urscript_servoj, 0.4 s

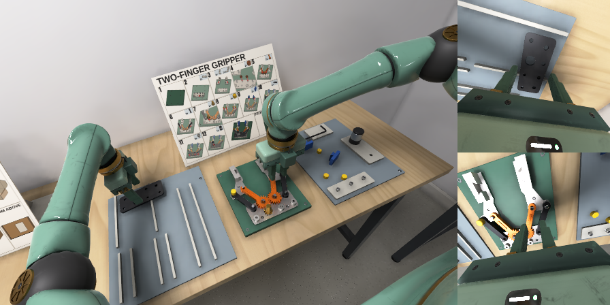R joints 113 18 -109 99 125 -87 104, 472 -46 72, 1 1 -100, -2 -100 -1, 25. L joints 81 36 -59 55 112 -117 -36, 625 336 42, 0 -11 -99, 100 0 0, 64. Torso joints 285. Base. Camera 161 178 556, 67 -20 -72, -39 -92 -10
servoj([1.9677, 0.3122, -1.9083, 1.7223, 2.1849, -1.5124, 1.8074]) # right
rq_move(198) # right
servoj([1.4153, 0.6218, -1.0360, 0.9662, 1.9511, -2.0460, -0.6254]) # left
rq_move(107) # left
set_torso([0.285])
set_base([0.000, 0.000, 0.0000])

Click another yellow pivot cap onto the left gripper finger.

servoj([1.9599, 0.6606, -1.9769, 1.9767, 2.0593, -1.4918, 1.7232]) # right
set_base([0.000, 0.000, 0.0001])
